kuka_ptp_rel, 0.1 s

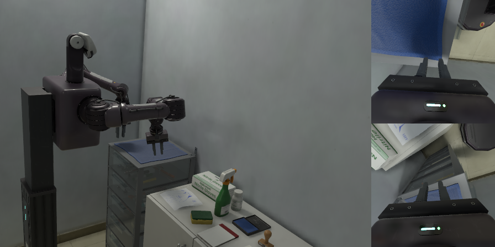R joints 97 23 -104 101 -70 -7 102, 491 -26 178, 22 9 -97, -90 41 -16, 26. L joints 111 62 -129 99 -69 6 36, 462 364 140, 0 -1 -100, -100 -2 0, 26. Torso joints 782. Camera -463 -1478 916, 58 75 -31, 81 -58 9

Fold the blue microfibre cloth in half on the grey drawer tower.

R: PTP_REL {A1 -0.30, A2 -3.49, A3 -0.04, A4 -3.30, A5 -0.83, A6 2.49, A7 -2.87}
L: PTP_REL {A1 -1.28, A2 -0.33, A3 -0.03, A4 -0.73, A5 1.09, A6 -0.38, A7 -0.27}
